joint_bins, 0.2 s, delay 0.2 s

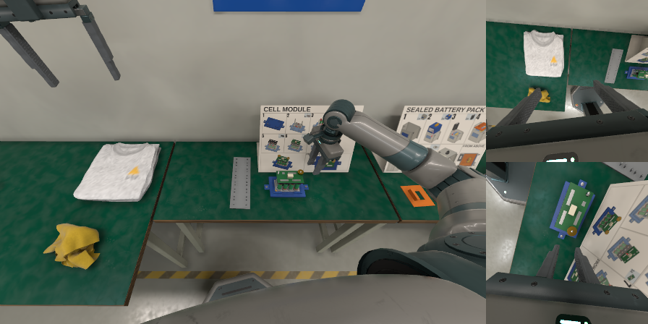R joints 32 56 -37 115 63 -102 130, 500 -389 924, 0 -2 -100, 100 2 0, 38. L joints 120 38 -102 86 112 -98 47, 637 258 1300, 0 0 -100, 0 -100 0, 128. Torso joints 816. Base. Camera 129 -17 1534, 59 -13 -79, -22 -98 0

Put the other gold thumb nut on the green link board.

120 148 126 126 129 153 55 76 128 128 128 128 128 128 128 255 128 128 128 128
